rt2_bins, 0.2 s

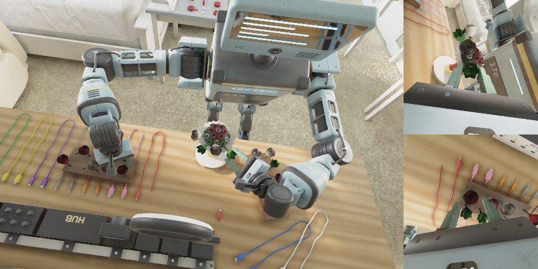R 453 -481 133, 4 -4 -100, 47 -88 5, 53. L 430 -81 228, -78 -50 -36, -60 47 65, 36. Base. Camera 743 -220 880, -51 4 -86, -4 100 7

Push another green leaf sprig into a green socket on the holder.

0 128 128 128 128 128 128 133 125 127 126 128 129 128 185 128 128 128
